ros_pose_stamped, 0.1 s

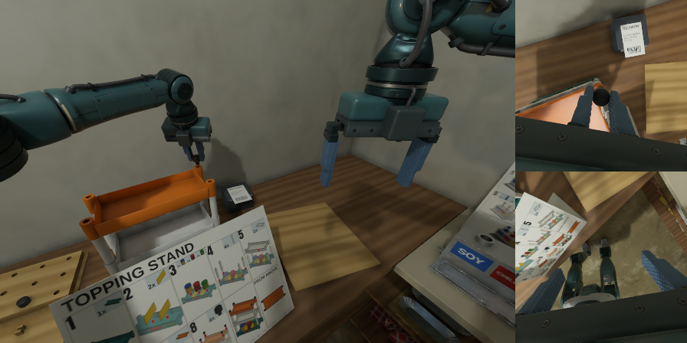R 383 -162 1264, 0 0 -100, 0 -100 0, 110. L 649 183 1166, 31 1 -95, 0 -100 -1, 22. Base. Camera 119 1 1431, 86 1 -51, 1 -100 0
right_pose: {position: {x: 0.3830, y: -0.1625, z: 1.2640}, orientation: {x: -1.000, y: 0.000, z: 0.000, w: 0.000}}
right_gripper: {position: 0.1100}
left_pose: {position: {x: 0.6488, y: 0.1828, z: 1.1656}, orientation: {x: -0.988, y: -0.002, z: -0.156, w: 0.003}}
left_gripper: {position: 0.0222}
base: {forward: 0.0000, left: 0.0000, turn_left: 0.000}

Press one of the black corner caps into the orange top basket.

right_pose: {position: {x: 0.3828, y: -0.1626, z: 1.2640}, orientation: {x: -1.000, y: 0.000, z: 0.000, w: 0.000}}
left_pose: {position: {x: 0.6492, y: 0.1825, z: 1.1560}, orientation: {x: -0.988, y: -0.001, z: -0.156, w: 0.004}}
left_gripper: {position: 0.0000}
